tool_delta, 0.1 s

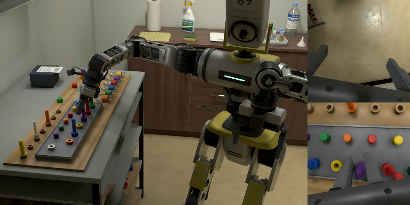R -287 663 1260, -42 91 -6, -14 0 99, 22. L 288 547 835, 0 100 0, 83 0 -56, 110. Base. Camera 1607, 0 45 90, 100 -1 0

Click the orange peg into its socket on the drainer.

R542501508500500500504 L500500500 B500500500
